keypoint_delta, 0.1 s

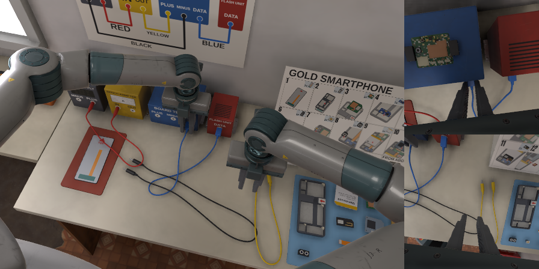R 139 850 382, 0 100 0, 97 0 -22, 25. L -25 933 609, 0 100 1, 98 0 -21, 16. Base. Camera 985, 2 85 53, 100 -2 0

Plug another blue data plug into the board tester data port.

R500500500 L500500499512500497488500502 B500500500
